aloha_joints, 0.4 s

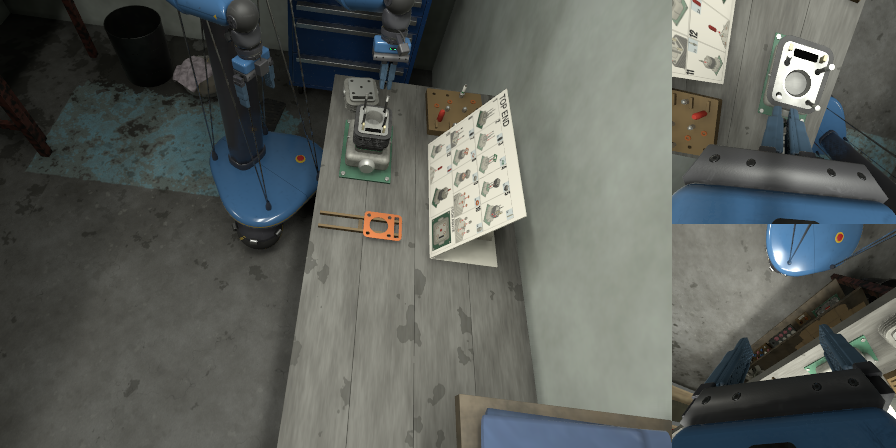R joints 3 -40 143 0 -98 -3, 218 -222 192, 10 0 -99, 0 100 0, 94. L joints -22 12 106 8 -104 151, 491 14 229, 15 -21 -97, -81 -58 0, 10. Torso joints 835. Base. Camera 894 -879 1046, -25 45 -86, 80 59 8
[-0.392, 0.201, 1.849, 0.138, -1.823, 2.633, 0.10, 0.054, -0.691, 2.499, 0.005, -1.705, -0.052, 1.00, 0.835, 0.000, 0.000, 0.000]

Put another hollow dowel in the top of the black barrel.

[-0.501, 0.216, 1.865, 0.137, -1.849, 2.673, 0.00, 0.053, -0.691, 2.499, 0.006, -1.705, -0.051, 1.00, 0.835, 0.000, 0.000, 0.000]
